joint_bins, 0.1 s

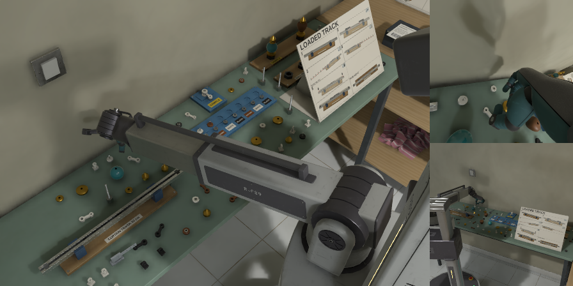R joints 10 78 210 -37 -65 74, 758 -226 73, -1 -1 -100, 30 -96 0, 14, tips 17 24 104, 17 71 105, 7 36 87, -8 31 79, -18 33 71. Torso joints 693. Base. Camera 94 598 1203, 26 -62 -74, -92 -39 0

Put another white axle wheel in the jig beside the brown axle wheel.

125 126 136 127 128 132 39 128 128 128 128 128 128 128 128 128 128 128 128 128 128 128 128 128 128 128
